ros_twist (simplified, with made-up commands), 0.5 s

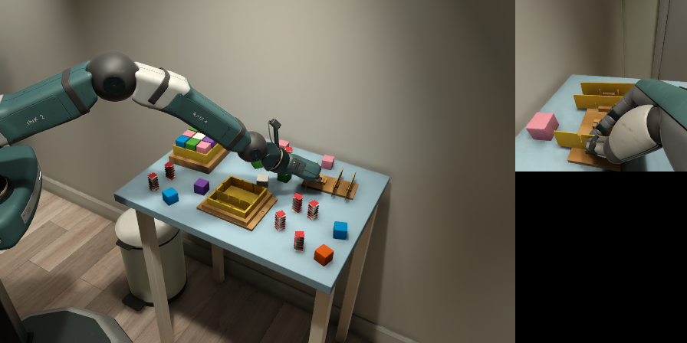R 846 79 33, 46 57 -69, 73 -68 -8, 0, tips 15 40 124, 17 52 126, 6 43 71. Base. Camera 460 -831 743, 20 78 -59, 97 -23 2

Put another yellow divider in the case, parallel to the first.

twist: {linear: {x: -0.010, y: 0.001, z: 0.059}, angular: {x: -0.13, y: -0.02, z: 0.11}}
gripper: {position: 0.000}
thumb: {thumb_x: 0.000, thumb_y: 0.000, thumb_z: 0.000}
index: {index_x: 0.000, index_y: 0.000, index_z: 0.000}
middle: {middle_x: 0.000, middle_y: 0.000, middle_z: -0.003}
cmd_vel: {linear: {x: 0.000, y: 0.000}, angular: {z: 0.000}}
